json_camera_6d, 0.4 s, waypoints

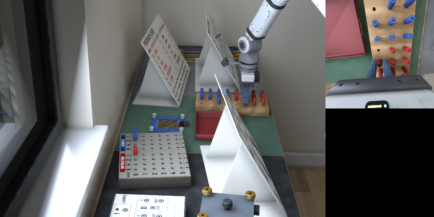R 318 -36 1986, 0 90 43, 10 -43 90, 18. Base. Camera 880, 0 -90 -43
{"arm": {"position": [0.318, -0.036, 1.986], "rotation": [-0.995, -0.044, 0.090, 0.100, -0.430, 0.897], "gripper": 0.018}, "base": [0.000, 0.000, 0.000]}

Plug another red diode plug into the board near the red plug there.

{"arm": {"position": [0.318, -0.035, 1.987], "rotation": [-0.995, -0.044, 0.090, 0.100, -0.430, 0.897], "gripper": 0.000}, "base": [0.000, 0.000, 0.000]}
